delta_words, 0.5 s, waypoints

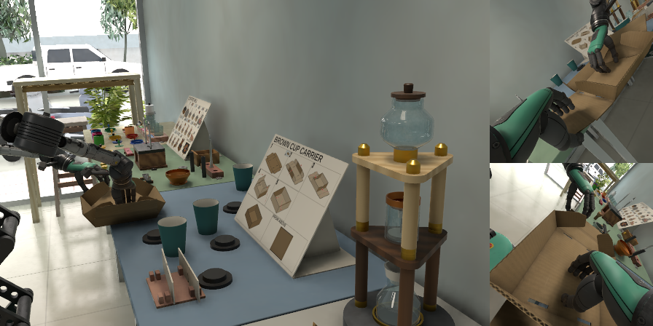R -430 539 1484, 0 100 0, -27 0 96, 44, tips 12 19 124, 21 77 125, 4 77 125, -13 78 122, -27 80 109. L -568 521 1686, 44 89 -8, -88 45 14, 49, tips 15 -13 125, 21 -78 125, 4 -78 125, -12 -78 121, -28 -80 109. Base. Camera 557, -1 25 97, 100 4 0

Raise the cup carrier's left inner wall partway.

R left 1 down 16 near 3 tipleft 1 open 5t503498500i501503501m500504501r500500500l500500500 L right 29 up 65 near 60 tipaway 3 cw 14 tipleft 10 close 14t499496499i500500500m500500500r500500500l500500500 B500500500
